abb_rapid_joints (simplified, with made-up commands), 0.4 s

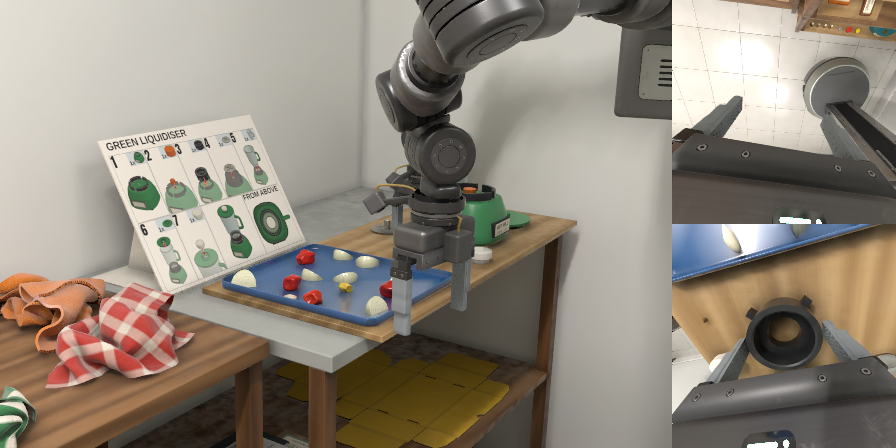R joints 81 22 -123 90 -54 -9 82, 491 -202 47, 0 0 -100, 97 -25 0, 101. L joints 88 66 -122 130 -63 -22 126, 321 401 135, 1 0 -100, -38 -93 -1, 110. Torso joints 923. Camera 76 1417 534, 33 -90 -26, -94 -35 1
T_ROB_R: MoveAbsJ [80.6,21.8,-122.8,90.2,-53.8,-8.9,82.3], v10, fine, tool0;
T_ROB_R: g_MoveTo 101.5;
T_ROB_L: MoveAbsJ [87.7,66.4,-122.2,129.8,-63.0,-22.3,126.3], v10, fine, tool0;
T_ROB_L: g_MoveTo 110.0;
Set_torso [922.7];

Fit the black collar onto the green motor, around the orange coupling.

T_ROB_R: MoveAbsJ [81.2,22.1,-122.5,91.0,-54.3,-8.7,82.7], v10, fine, tool0;
T_ROB_R: g_MoveTo 77.0;
